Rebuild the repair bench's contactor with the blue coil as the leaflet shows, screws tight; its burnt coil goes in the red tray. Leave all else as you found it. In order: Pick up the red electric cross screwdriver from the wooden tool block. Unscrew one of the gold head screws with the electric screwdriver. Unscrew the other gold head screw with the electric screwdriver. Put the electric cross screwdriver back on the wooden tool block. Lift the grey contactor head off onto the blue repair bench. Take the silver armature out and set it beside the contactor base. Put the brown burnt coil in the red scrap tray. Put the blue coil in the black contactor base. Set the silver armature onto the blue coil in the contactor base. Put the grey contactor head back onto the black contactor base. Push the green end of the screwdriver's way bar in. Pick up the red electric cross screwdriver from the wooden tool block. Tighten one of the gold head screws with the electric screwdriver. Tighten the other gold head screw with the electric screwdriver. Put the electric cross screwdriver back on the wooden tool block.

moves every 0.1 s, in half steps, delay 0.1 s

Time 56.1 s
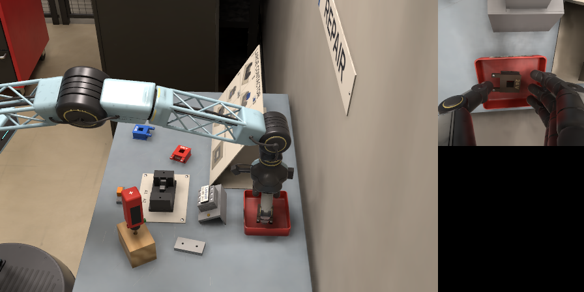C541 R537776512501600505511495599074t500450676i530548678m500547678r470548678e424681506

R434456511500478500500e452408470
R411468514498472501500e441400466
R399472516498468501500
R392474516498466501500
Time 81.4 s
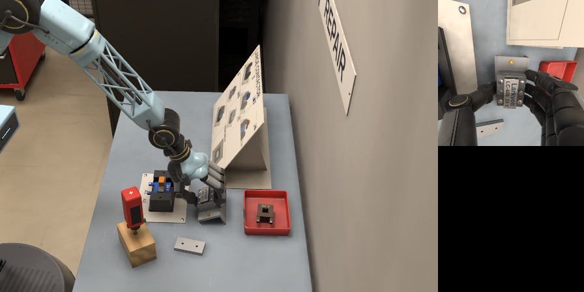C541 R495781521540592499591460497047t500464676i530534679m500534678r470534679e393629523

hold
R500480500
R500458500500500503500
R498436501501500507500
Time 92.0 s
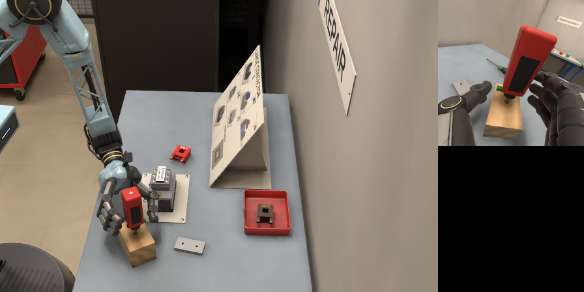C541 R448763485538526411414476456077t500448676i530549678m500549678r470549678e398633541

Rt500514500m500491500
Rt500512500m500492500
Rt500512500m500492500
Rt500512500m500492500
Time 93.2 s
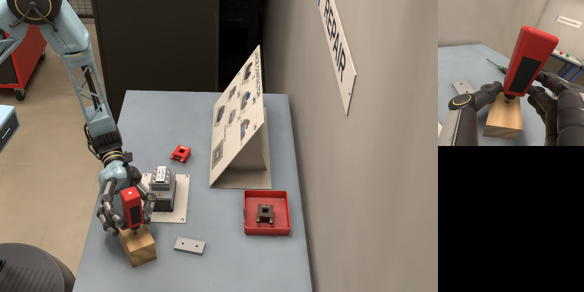C541 R448763485538526411413476456041t500470675i530549678m500534679r470549678e398633541

Rt500485501m500511501
Rm500509500
Rt500496501m500502499
hold
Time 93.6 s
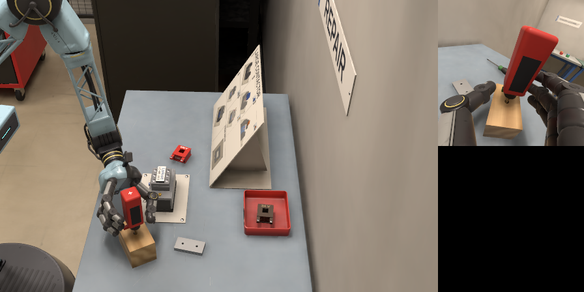C541 R448763485538526411413476456065t500455675i530549678m500543680r470549678e398633541

hold
Rt500501500m500499499
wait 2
R499484498506498492500
R496468498510498481500
R493456495512496474500
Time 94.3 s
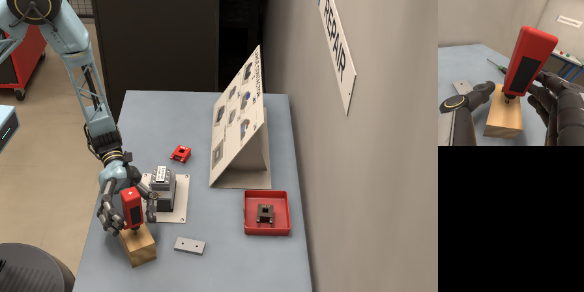C541 R448763485539526412413478455064t500455676i530549678m500542678r470549678e397632540

R495458497512496474500
R499466496512498480500
R497476497507498486500
R499488498
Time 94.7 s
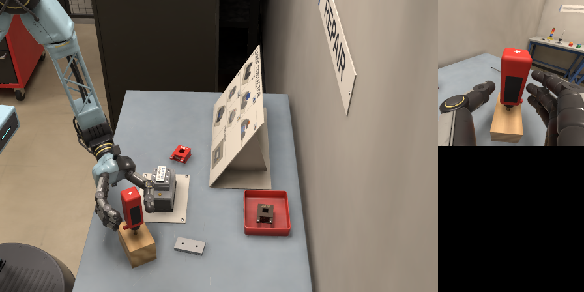C541 R447754484545527415412498452064t500455676i530549678m500542678r470549678e387623537

R500496500500500497500
hold
hold
Rt500502500i500498500m500498500r500498500
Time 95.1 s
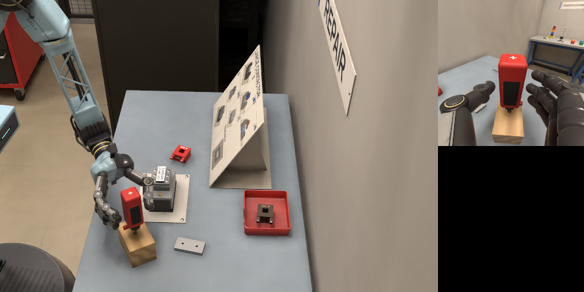C541 R447753484546527415412500452064t500455676i530549678m500542678r470549678e387623537

Rt500505500i500495500m500495500r500495500
hold
Rt500505500i500495500m500495500r500495500
Rt500505500i500495500m500495500r500495500
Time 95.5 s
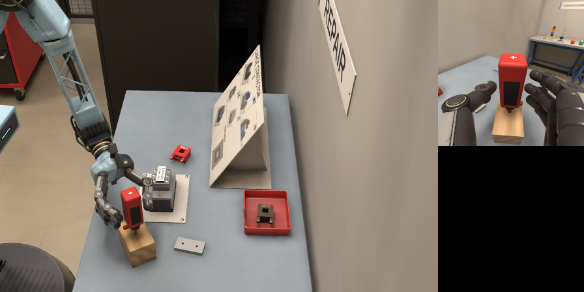C541 R447753484546527415412500452056t500459676i530545678m500538678r470545678e387623537

Rt500505500i500495500m500495500r500495500
Rt500505500i500495500m500495500r500495500
Rt500505500i500495500m500495500r500494500
Rt500505500i500495500m500495500r500494500
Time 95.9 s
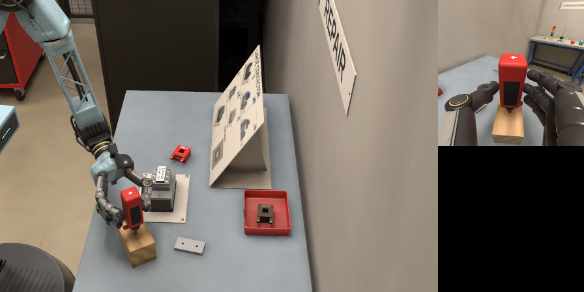C541 R447753484546527415412500452045t500464676i530539678m500532678r470540679e387623537

Rt500505500i500495500m500495500r500494500
Rt500505500i500495500m500499500r500494500
Rt500500499i500495500m500501500r500494500
Ri500495500r500494500
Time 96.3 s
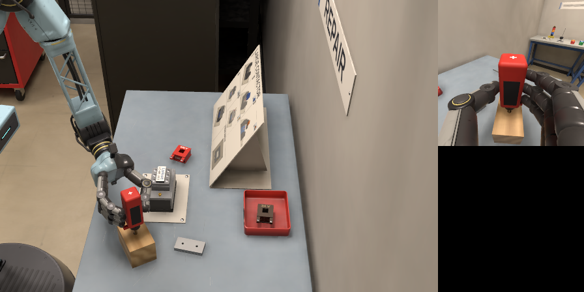C541 R447753484546527415412500452040t500468676i530533678m500531678r470531679e387623537

Ri500495500r500494499
Ri500495500r500499499
Ri500501500m500499499r500498499
Rt500509498i500497499m500495499r500494499
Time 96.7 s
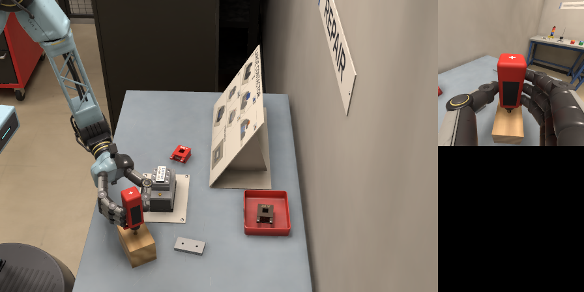C541 R447753484546527415412500452039t500467675i530529678m500530678r470529678e387623537

Rt500518495i500493498m500491498r500490498
Rt500523493i500489497m500488497r500487497
Ri500489497r500486496
Rt500522493i500488497m500488497r500485496
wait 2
R500484500
R498464501
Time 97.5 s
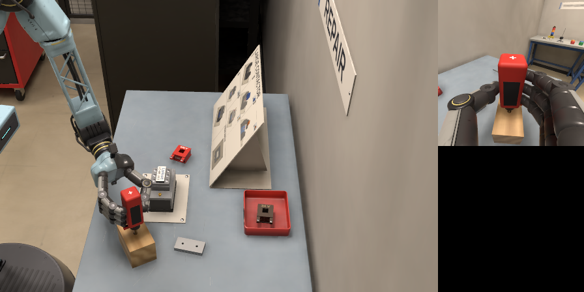C541 R447752484546527415412500452036t500469675i530528678m500529678r470528678e386622537

R497440500
R497424500
R500416500
R502418506
